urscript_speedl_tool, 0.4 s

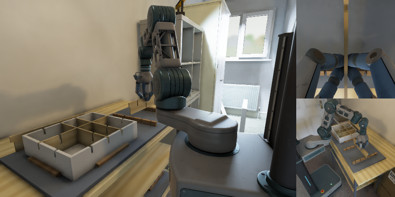R -17 223 963, 0 100 0, -24 0 97, 6, tips 0 -12 156, 13 0 156, 0 13 157, -12 0 157. Base. Camera 1189, 0 23 97, 100 1 0

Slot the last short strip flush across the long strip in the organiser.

speedl(in_tool([0.078, -0.067, -0.149, 0.00, -0.02, -0.17]), a=5)
rq_move(255)
set_thumb([0.000, 0.000, 0.000])
set_index([0.000, 0.000, 0.000])
set_middle([0.000, 0.000, 0.000])
set_ring([0.000, 0.000, 0.000])
set_base([0.000, 0.000, 0.000])
